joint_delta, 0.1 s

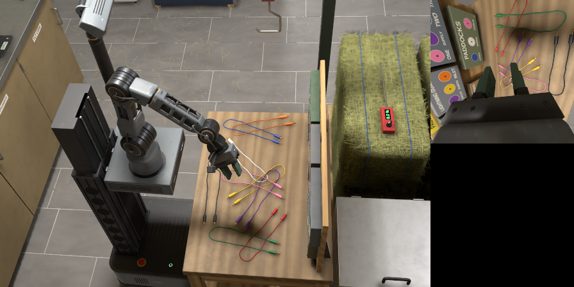R joints 14 -3 124 -27 30 -86, 459 -144 265, 45 -34 -82, -89 -12 -43, 32. Torso joints 524. Base. Camera 699 -1162 1812, -17 59 -79, 98 14 -10

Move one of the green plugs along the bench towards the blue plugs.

R558558523476347357500
